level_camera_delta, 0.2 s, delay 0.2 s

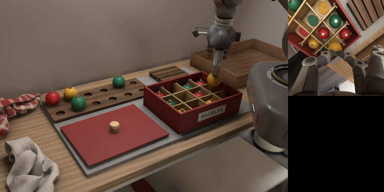R 287 471 1057, 2 100 9, 22 -9 97, 8, tips 0 -17 176, 30 114 166, 0 14 178, -30 109 169. Base. Camera 628, 2 49 87, 100 -3 0

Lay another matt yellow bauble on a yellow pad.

R500553500501500500492t500503499i500502498m500495499r500500500 B500500500
